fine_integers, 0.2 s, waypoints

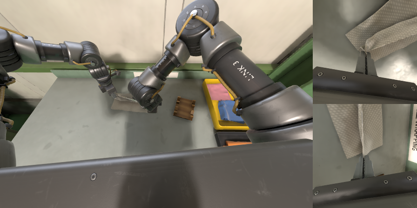R 456 -23 67, 46 -9 -88, 88 -11 47, 2. L 541 229 63, 0 0 -100, -85 -53 -1, 2. Base. Head -5 58. Camera 119 -6 602, 53 -5 -85, -9 -100 0
45565,-2265,6695,20542,17928,4231,163,54071,22942,6332,-27465,15134,-31,199,0,0,0,-889,10116

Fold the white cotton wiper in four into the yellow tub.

44978,-2203,5589,20528,17915,4232,36,53289,23065,5306,-27462,15112,-29,40,-1,0,0,-903,10112
